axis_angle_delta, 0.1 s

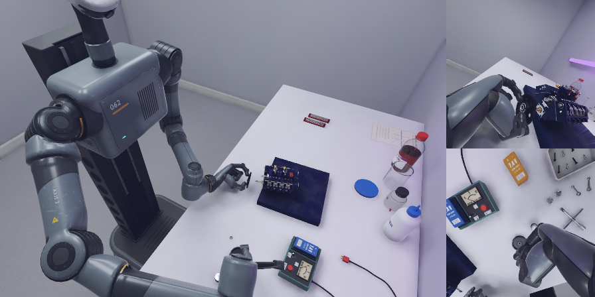R 562 -119 103, -39 82 -42, 17 -38 -91, 0, tips 24 43 81, 23 47 124, 6 44 75, -13 40 67. L 445 155 43, 85 35 -39, 34 -94 -9, 12, tips 17 -26 108, 26 -64 110, 6 -45 63, -14 -43 56. Camera 672 -424 832, -35 61 -71, 87 50 0

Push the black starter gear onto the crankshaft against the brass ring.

right position: 0.0 0.0 0.0; thumb: 0.1 0.2 0.0; index: 0.0 0.1 0.0; middle: 0.0 0.0 0.0; ring: 0.0 0.0 0.0
left position: 0.1 0.5 -0.4; rotation: -0.34 -0.75 0.56 4.7; gripper: 0.0; thumb: 0.1 -0.5 -0.2; index: -0.1 0.6 -0.3; middle: 0.0 0.0 0.0; ring: 0.0 0.0 0.0
